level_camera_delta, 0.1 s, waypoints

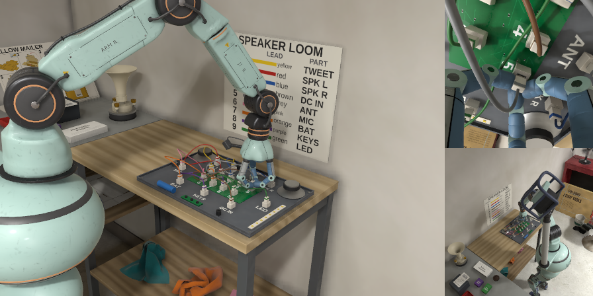R 102 583 1088, -4 100 -9, 77 8 64, 3, tips 0 -12 132, 0 10 130, -6 0 129. Base. Camera 603, 1 39 92, 100 -2 0

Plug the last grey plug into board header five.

R499504501501500500497t500509497i498490497m504501498 B500501500
